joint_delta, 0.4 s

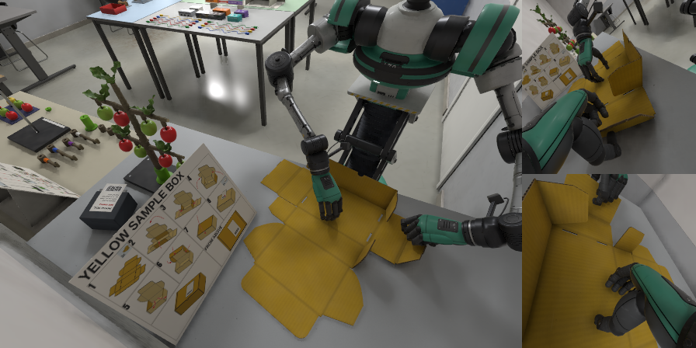R joints 77 25 -93 81 74 -39 0, 534 33 797, 1 0 -100, 52 85 0, 52, tips 16 14 124, 21 80 125, 4 80 125, -12 81 121, -28 83 109. L joints 35 43 -19 74 93 -85 -79, 507 284 825, 3 -17 -98, -14 97 -17, 15, tips 17 -26 107, 17 -68 108, 6 -44 74, -10 -40 66, -22 -39 60. Torso joints 252. Base. Camera 1005 168 1497, -49 -44 -75, -61 79 -6

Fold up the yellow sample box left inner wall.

R488495494488497511495498t502503501i500502500m500502501 L505498498497499498502496t500500500i501506500m500500500l500500499 B500500500
